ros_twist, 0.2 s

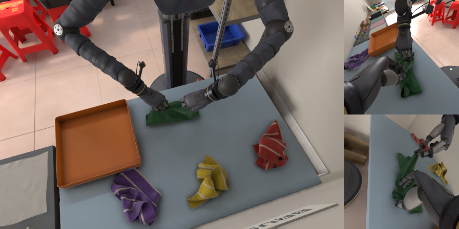R 351 -222 17, 0 0 -100, 56 83 0, 42, tips 15 18 124, 24 75 126, 6 75 125, -10 41 66, -22 39 60. L 421 -84 92, -31 1 -95, -1 100 1, 0, tips 19 -53 122, 23 -69 125, 6 -55 124, -10 -43 56, -22 -42 50. Base. Camera 829 -262 847, -44 10 -89, 28 96 -3

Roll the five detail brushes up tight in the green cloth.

right_twist: {linear: {x: 0.000, y: -0.001, z: -0.002}, angular: {x: 0.00, y: 0.00, z: 0.00}}
right_gripper: {position: 0.037}
right_thumb: {thumb_x: -0.001, thumb_y: 0.019, thumb_z: -0.003}
right_index: {index_x: 0.000, index_y: -0.025, index_z: 0.000}
right_middle: {middle_x: 0.000, middle_y: -0.024, middle_z: -0.001}
right_ring: {ring_x: 0.000, ring_y: 0.000, ring_z: 0.000}
right_little: {little_x: 0.000, little_y: 0.000, little_z: 0.000}
left_twist: {linear: {x: 0.000, y: 0.000, z: 0.000}, angular: {x: 0.00, y: 0.00, z: 0.00}}
left_gripper: {position: 0.000}
left_thumb: {thumb_x: 0.000, thumb_y: 0.000, thumb_z: 0.000}
left_index: {index_x: 0.000, index_y: 0.000, index_z: 0.000}
left_middle: {middle_x: 0.000, middle_y: 0.000, middle_z: 0.000}
left_ring: {ring_x: 0.000, ring_y: 0.000, ring_z: 0.000}
left_little: {little_x: 0.000, little_y: 0.000, little_z: 0.000}
cmd_vel: {linear: {x: 0.000, y: 0.000}, angular: {z: 0.00}}
